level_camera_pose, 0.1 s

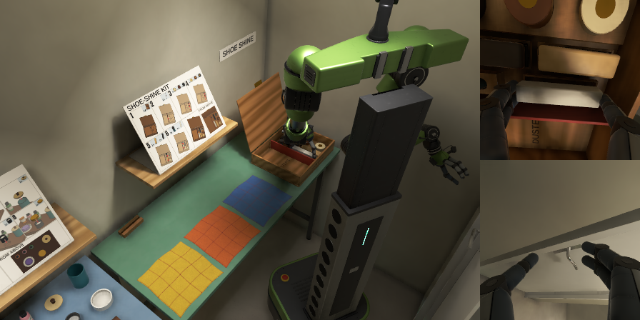R 957 1148 1208, 51 29 -81, -12 -91 -40, 66, tips 0 -42 145, 12 41 147, -12 41 146. L 352 1340 1621, 0 100 0, 80 -1 -60, 121, tips 0 68 146, 12 -69 147, -12 -70 147. Base. Camera 2240, 0 66 75, 100 0 0
R739787552551529419488409460066t500500500i500500500m500500500 L588835655500600500580499440121t500500500i500500500m500500500 B500500500

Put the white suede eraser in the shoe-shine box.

Rt500499500 L588838655500600500580499440106t500487503i500511503m500510503
